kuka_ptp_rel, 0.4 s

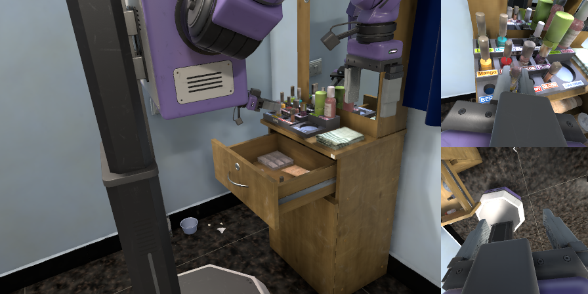R joints 154 47 26 135 -46 -69 77, 366 -214 919, 0 0 -100, 0 -100 0, 94. L joints 97 24 -18 105 -72 104 -27, 469 399 722, 92 -19 -34, -20 -98 0, 18. Torso joints 699. Base. Camera -116 -764 1159, 26 87 -41, 94 -33 -9

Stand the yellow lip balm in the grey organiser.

L: PTP_REL {A1 -1.04, A2 0.12, A3 0.51, A4 -0.96, A5 0.17, A6 -0.03, A7 -0.02}
L: GRIP(28.7)
